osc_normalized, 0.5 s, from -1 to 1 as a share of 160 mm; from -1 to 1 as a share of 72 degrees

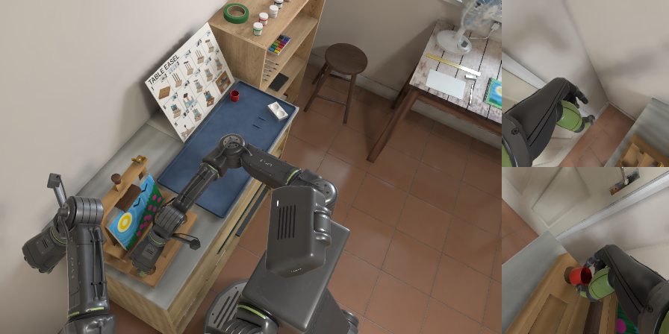R 423 134 82, 30 1 -95, -7 100 -1, 21, tips 14 22 124, 15 72 125, 7 45 62, -10 43 56, -22 42 51. L 536 278 378, 19 -9 -98, -42 -91 0, 15, tips 15 -26 125, 15 -68 126, 6 -44 74, -10 -41 66, -21 -39 60. Base. Camera 49 358 1276, 19 -51 -84, -87 -49 10

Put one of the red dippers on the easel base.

[-0.037, -0.011, -0.005, 0.000, 0.000, 0.000, 0.88, 0.000, 0.000, 0.000, 0.000, 0.000, 0.000, 0.000, 0.000, 0.000, 0.000, 0.000, 0.000, 0.000, 0.000, 0.000, 0.000, 0.000, 0.000, 0.000, 0.000, 0.000, 0.68, 0.000, 0.000, 0.000, 0.000, 0.000, 0.000, 0.000, 0.000, 0.000, 0.000, 0.000, 0.000, 0.000, 0.000, 0.000, 0.000, 0.000, 0.000]
